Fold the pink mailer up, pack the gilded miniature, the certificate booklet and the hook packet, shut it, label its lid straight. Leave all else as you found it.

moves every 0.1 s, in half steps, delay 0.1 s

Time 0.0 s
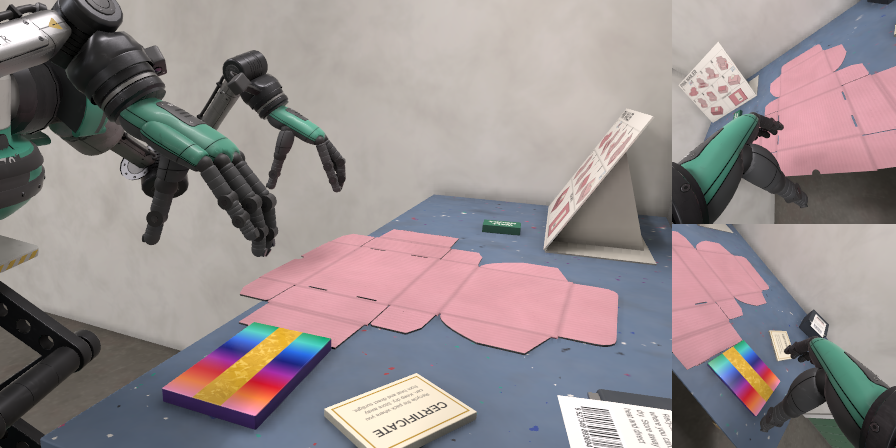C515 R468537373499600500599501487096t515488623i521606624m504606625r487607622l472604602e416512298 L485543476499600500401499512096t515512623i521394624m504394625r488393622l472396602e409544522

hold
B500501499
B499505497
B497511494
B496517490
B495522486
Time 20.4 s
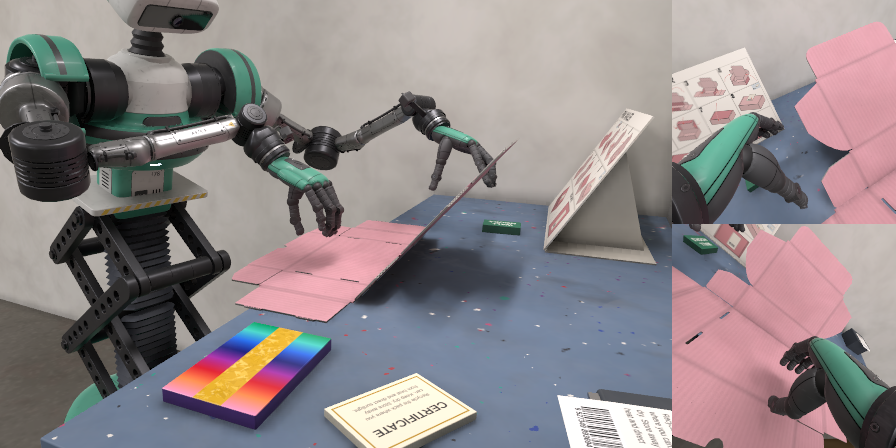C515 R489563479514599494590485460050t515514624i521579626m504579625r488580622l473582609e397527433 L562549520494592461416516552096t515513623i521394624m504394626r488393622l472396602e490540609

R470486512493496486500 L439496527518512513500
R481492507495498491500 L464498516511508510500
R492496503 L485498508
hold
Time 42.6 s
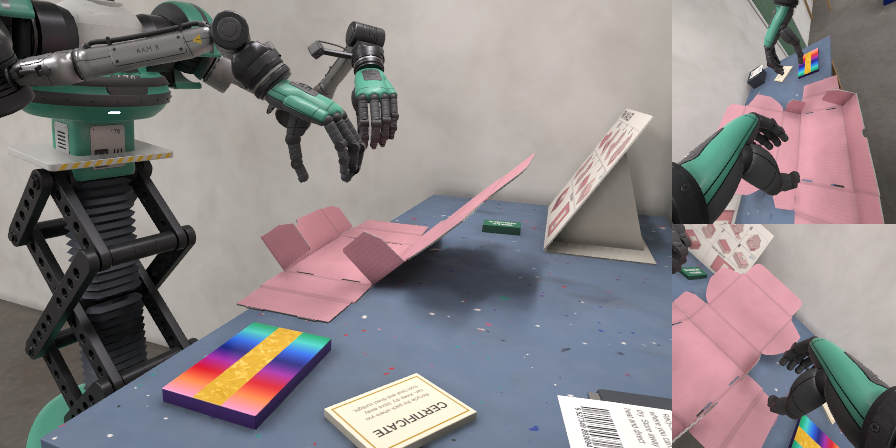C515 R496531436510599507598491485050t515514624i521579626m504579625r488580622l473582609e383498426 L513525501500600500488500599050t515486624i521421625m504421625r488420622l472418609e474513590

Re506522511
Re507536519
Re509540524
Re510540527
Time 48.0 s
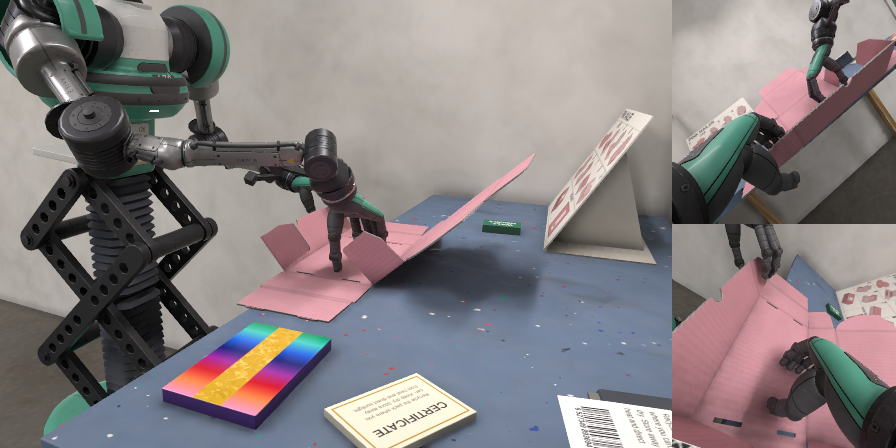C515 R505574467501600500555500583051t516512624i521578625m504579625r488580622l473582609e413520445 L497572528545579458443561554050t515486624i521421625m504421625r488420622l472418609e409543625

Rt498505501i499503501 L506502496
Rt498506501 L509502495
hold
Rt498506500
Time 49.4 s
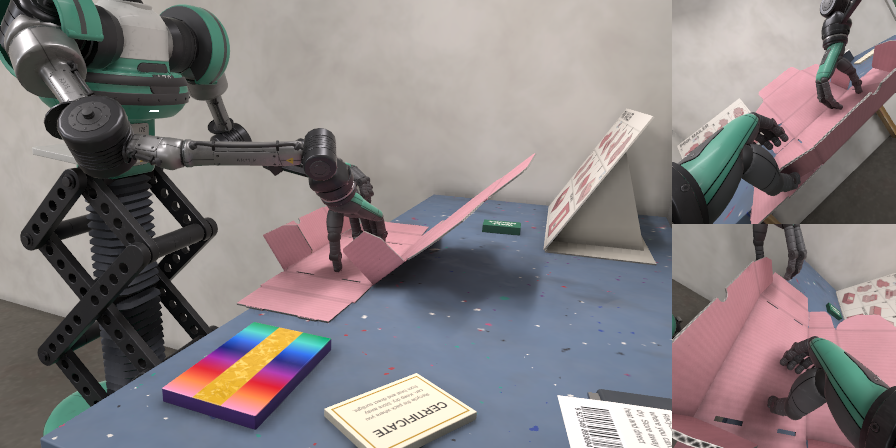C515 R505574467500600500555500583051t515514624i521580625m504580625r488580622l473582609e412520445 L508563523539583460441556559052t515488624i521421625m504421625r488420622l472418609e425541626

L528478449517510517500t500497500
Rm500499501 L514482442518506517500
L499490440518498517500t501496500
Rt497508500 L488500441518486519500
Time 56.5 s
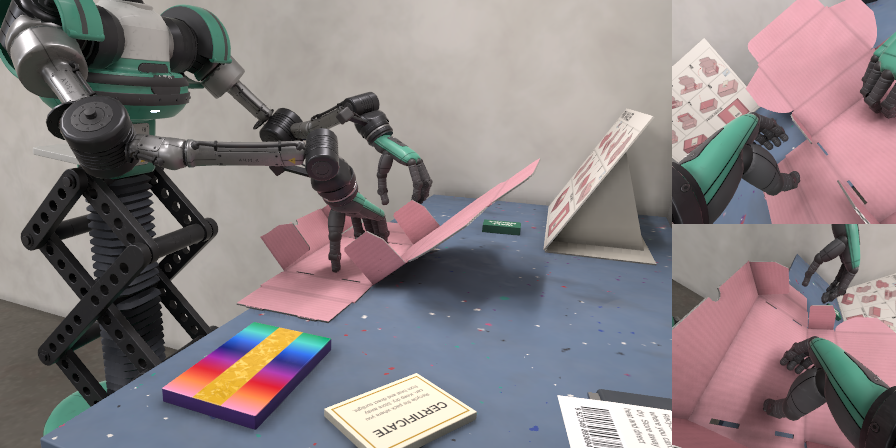C515 R506574467501600500555499583057t519508625i520580626m504579625r488580622l473582609e413520445 L533556517500599489416506554050t515486624i521421625m504421625r488420622l472418609e464530600

Rt497504500 L499482511499514497500
Rt496505500
Rt495506500i502497500 L504500497500500500500
Rt495507500 L502504496500500500500
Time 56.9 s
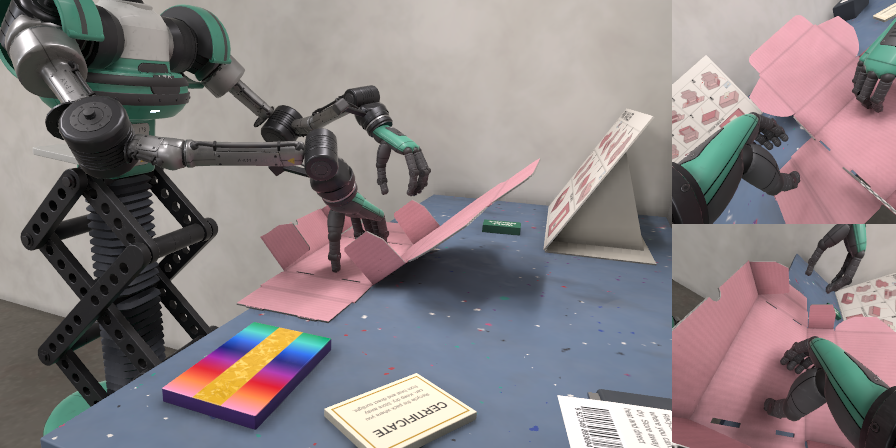C515 R506574467501600500555500583057t519509624i520581625m504580625r488580622l473582609e413520445 L532553519501599488421509561050t515486624i521421625m504421625r488420622l472418609e464528606

Rt494508500 Lm500501500
Ri501496500 L503502495500506500500t500495500i500505500m500505500r500505500l500505500
Rt493509500 L502498490501516498500
Rt493510500 L502494481502532496500t500495500i500505500m500505500r500505500
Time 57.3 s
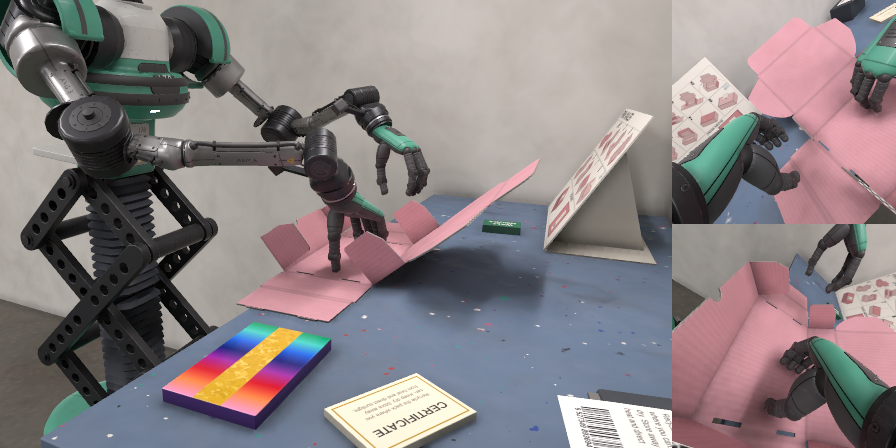C515 R506574467501600500556500583056t518509624i521581625m504580625r488580622l473582609e412520445 L532553519502599488423509564045t515484624i521423625m504424625r488422622l472421609e464528606

Rt493511500 L501490474503550495500t500496500i500504500m500504500r500505500l500504500
Rt493512499i501495500 L500486467503562493500t500499500i500501500m500501500
Rt492513499 L499484464503566493500t500495500i500503500m500501500
Rt492514499 L504486464503568493500t500498500i500501500m500501500
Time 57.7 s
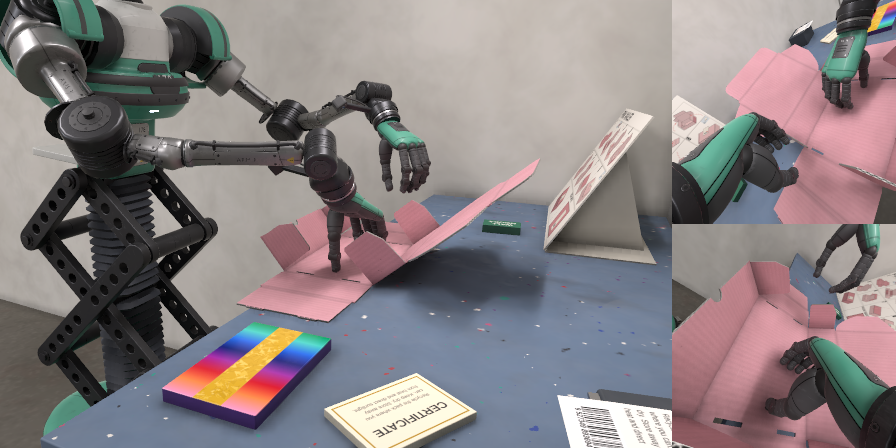C515 R505574467500600500556500583055t517510625i521581625m504580625r488580622l473582609e412520445 L531550514502599489453511588037t515480624i521427625m504428625r488428622l472425609e468524604

Ri500494500 L509490467502570492500t500497500
Rt492515498 L516498470502570492500t499500500
Rt492515498 L523506473502570492500
Rt493515498 L522514477501564494500t500501500
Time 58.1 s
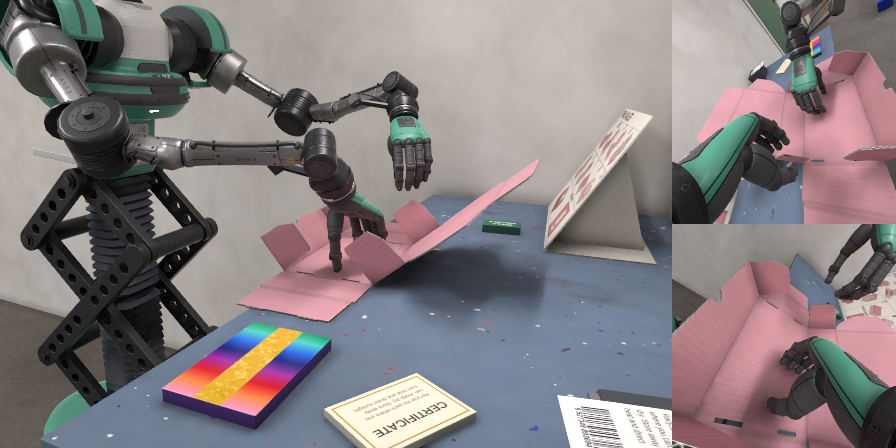C515 R505574467500600500556500583052t514513624i521580625m504579625r488580622l473582609e412520445 L532547507502599489502511599034t515477624i521428625m504429625r488428622l472426609e474517593

Ri500494500 L520522481500552496500
Rt497510499 L515536487500534496500
Rt499507499 L510548493501518498500
Rt501504500 L505556498
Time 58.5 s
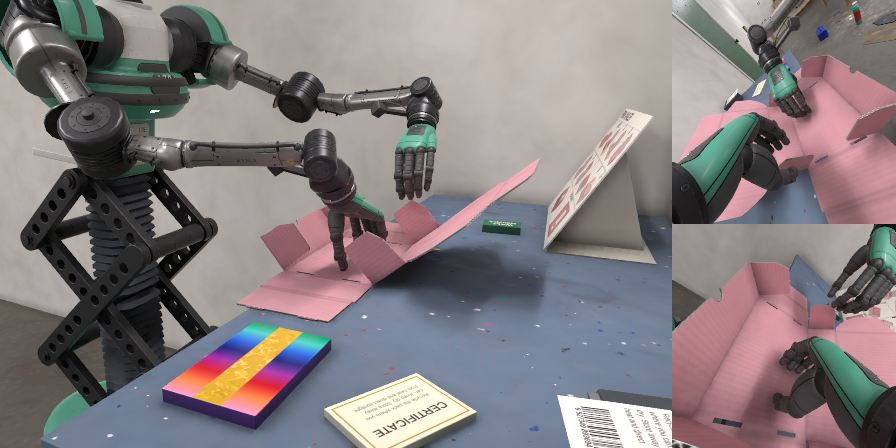C515 R505574467501600500555499583043t509521623i522580625m504579625r488580622l473582609e412520445 L535552504501599488535511593034t515478624i521428625m504429625r488428622l472426609e478507577

Rt503502500 L505554498
Rt504500501 L504548500500500500500
Rt505498501i499495500 L505534498
Rt506497502 L504520500
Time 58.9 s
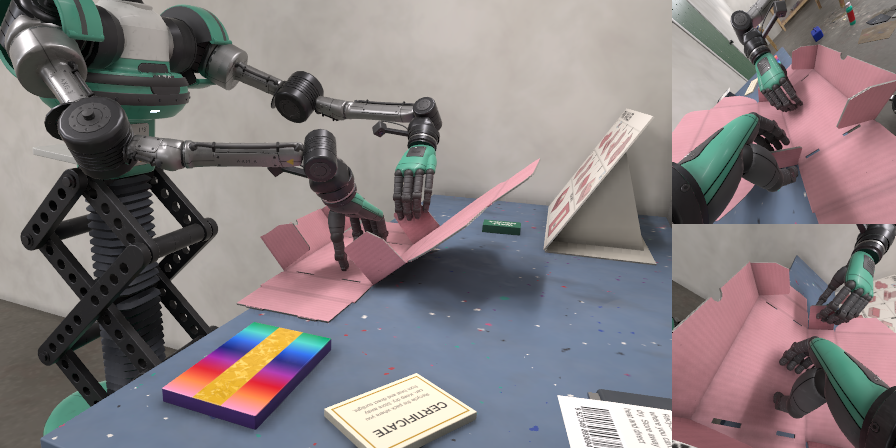C515 R506574468501600501555499584042t510522623i522579625m504579625r488580622l473582609e412520445 L535562504501599488537511592034t515478624i521428625m504429625r488428622l472426609e477507572

Rt507496502i498495500
Rt508495502
Rt508493502
Rt509492502i499498500
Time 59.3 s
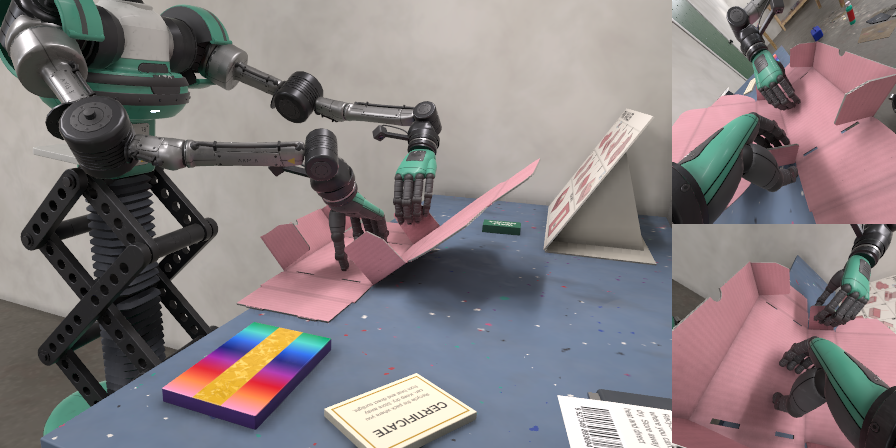C515 R506574468501600500555499584042t510521624i521577625m504579625r488580622l473582609e413520445 L535563504501599488537511592034t515478624i521428625m504429625r488428622l472426609e477507572

Rt510491501
Rt511490501i499500500 L502502496
Rt511489501
Rt511489501i499501500 L502500496
Rt511488501i499502500
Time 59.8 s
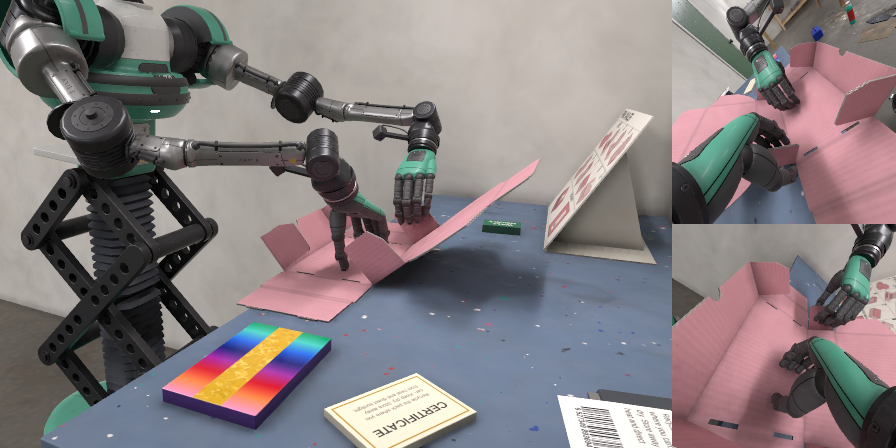C515 R506574468502600500554499584043t512520624i520576625m504579625r488580622l473582609e413520445 L535563504501599488537511592034t515478624i521428625m504429625r488428622l472426609e477507572

Rt511487501i500503500
Rt512486501
Rt510487501i500503500 Lt500494500i500502500m500497500r500496500
Ri501503501 Lt500495500i501504500m500496500r500495501
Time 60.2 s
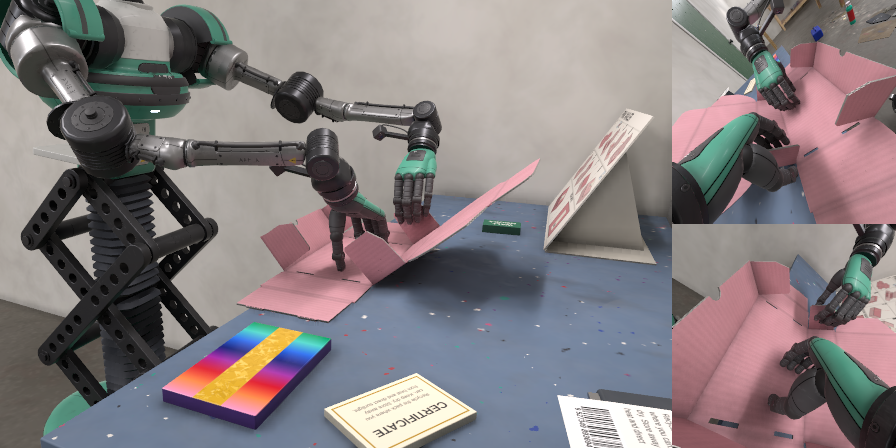C515 R506574468501600499554500584048t517515624i520577625m504580625r488580622l473582609e413520445 L535563504501599488537511592034t515478624i521428625m504429625r488428622l472426609e477507572

Rt506490501i501503501 Lt500495500r500495501
Rt504492501i501504501 Lt500494500i501504499m500496500r500495501
Rt502494501 Lt500494500i500504499m500496500r500496500
Rt500495500 Lt500494500i500504500m500496501r500496500
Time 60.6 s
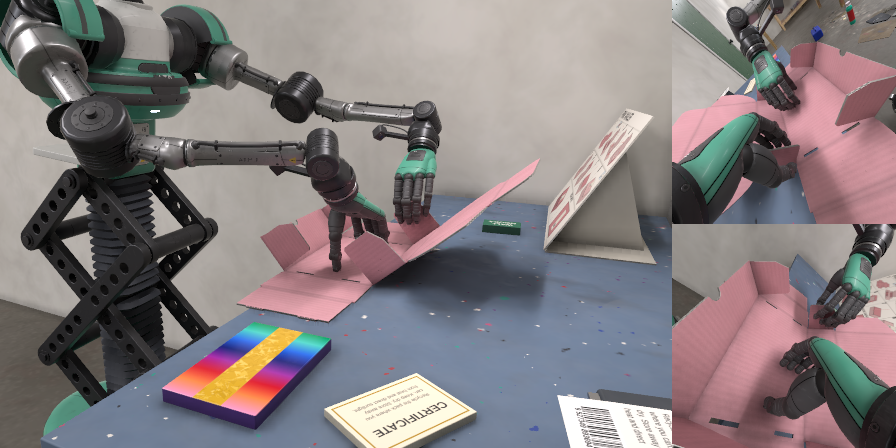C515 R506574467501600500555500584053t520510625i520577625m504580625r488580622l473582609e413520445 L535563504501599488537511592029t515472624i522432625m504424625r488423623l472426609e477507572

Rt499496500i501504500 Lt501494499m500495500r500496500
Rt498497500i501504500 Lt501493499i500503500m500496500r500496500
Rt498499500 Lt501493499i500504499m500496500
Rt497499500 Lt501494499i499505499m500496500r500497499
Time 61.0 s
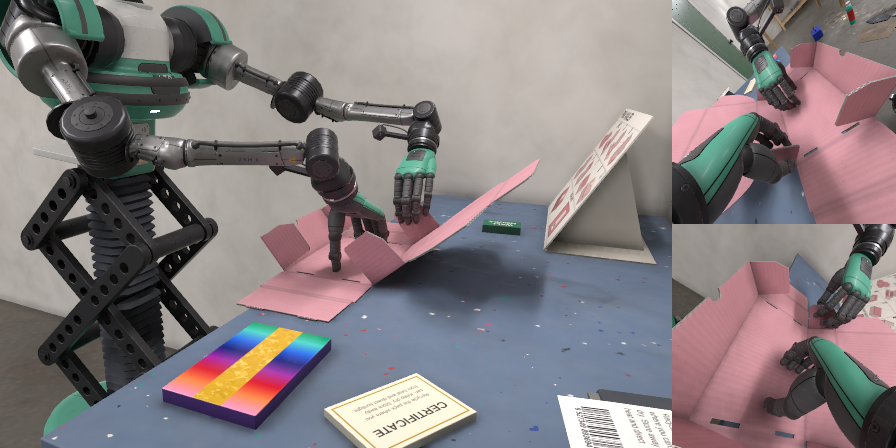C515 R506574468501600499555500584055t519510625i521580625m504579625r488580622l473582609e413520445 L535563504501599488537511592021t516463624i522437625m504418626r488417623l472426609e477507572

Rt497500500 Lt501494499m500496500r500497499
Rt496501500i501501500 Li499504499m500496500r500497499
Rt495502500 Li500504499m500496500r500496500
Rt494503500 Lt500497500i500505499
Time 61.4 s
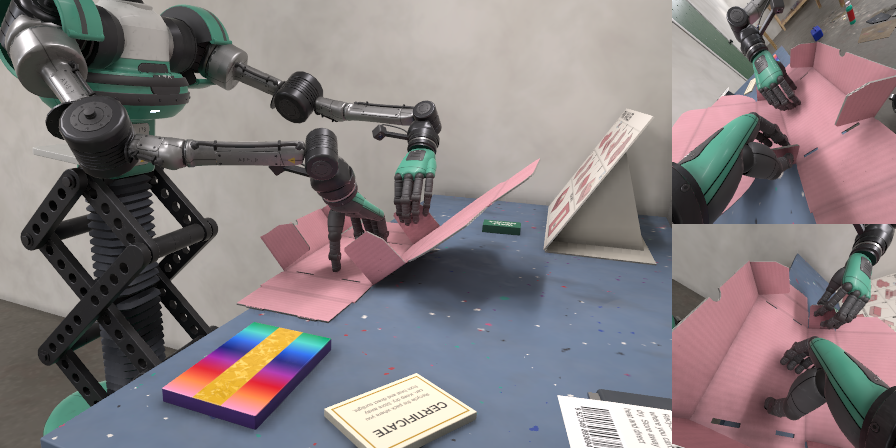C515 R506574467501600500555500583055t519510625i521581625m504580625r488580622l473582609e413520445 L535563504501599488537511592015t517457623i521442624m504414626r488413622l472426609e477507572

Ri502500501 L502504496t500495498i500505498
Rt493504500i501499501 L497506496t500494498i500505498
Rt493505500 L493508497503500499500t499495498i500505498
Rt492506500i501498500 L490510498504500497500t499495498
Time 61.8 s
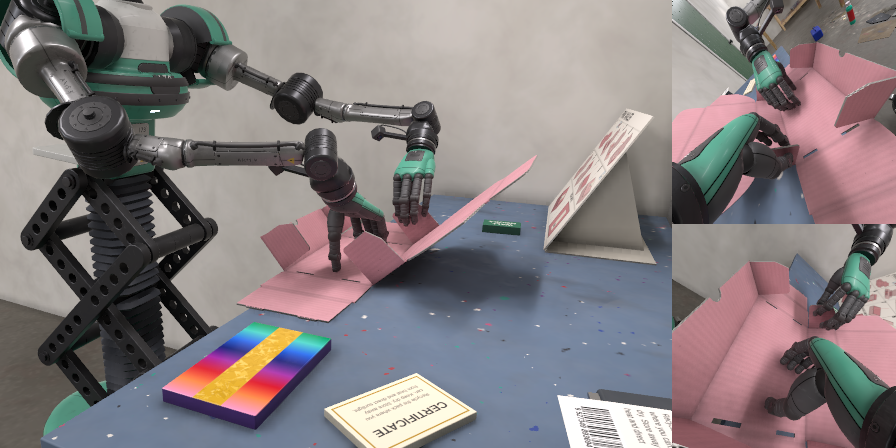C515 R506574467501600500556500583055t518511624i521582626m504580625r488580622l473582609e412520445 L534564504501599488537510592015t517457623i522443623m504412626r488411622l472426609e477508572

Rt492506500 L484512497504500497500t498495498
Rt491507500i502497500 L481516498504498495500
Ri501497500 L480520500507498494500
Rt491508499i501496500 L482524500510500493500
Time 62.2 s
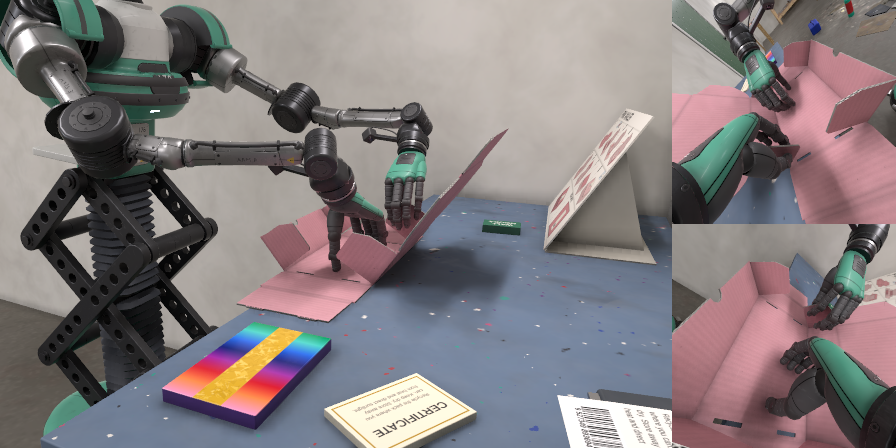C515 R505574467500600500556500583054t517511625i521581625m504579625r488580622l473582609e412520445 L531565504504599491536507593015t515457623i522443624m504412626r488411622l472426609e475514578

L484526501511500492500
Rt491509498 L487526500509498491500
Rt491510499i500495501 L491528500508498493500
Rt491510499 L495528497510500493500
